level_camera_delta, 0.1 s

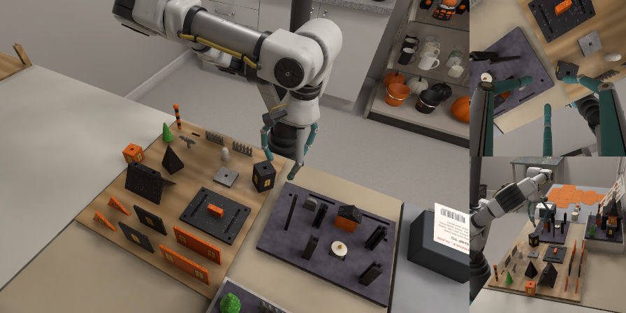R 135 507 447, 0 100 -1, -6 1 100, 69, tips 0 -41 200, 35 20 200, -35 20 199. Base. Camera 651, 1 74 68, 100 -1 0

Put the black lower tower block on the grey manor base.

R474504518501479500501t500500500i500500500m500500500
